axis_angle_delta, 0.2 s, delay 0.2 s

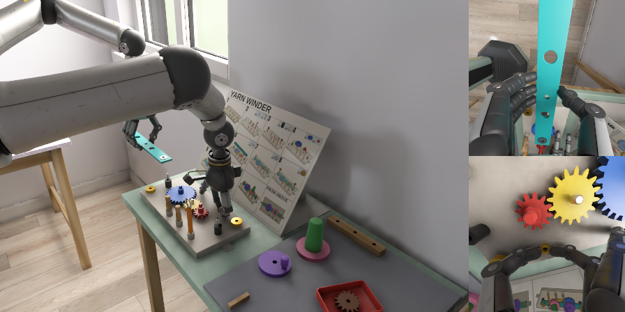R 590 -51 821, 0 1 -100, 15 99 1, 11, tips 0 -17 128, 23 98 133, 0 11 130, -23 96 135. L 494 286 915, -5 0 -100, 99 11 -5, 30, tips 0 25 145, 23 -23 146, 0 -23 146, -23 -23 146. Base. Camera 215 -770 1422, 45 76 -47, 86 -51 -1

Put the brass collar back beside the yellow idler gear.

right position: 0.0 0.0 0.2; rotation: 0.77 0.63 0.04 0.1; gripper: 0.0; thumb: 0.0 0.5 -0.1; index: 0.0 -0.5 0.4; middle: 0.0 -0.7 -0.3; ring: 0.0 -0.9 0.5
left position: 0.0 0.0 0.0; rotation: 0.98 0.17 0.01 0.1; gripper: 1.5; thumb: 0.0 -2.6 -1.1; index: 0.0 1.1 -0.3; middle: 0.0 1.4 -0.4; ring: 0.0 1.3 -0.4
base: 0.0 0.0 0.0
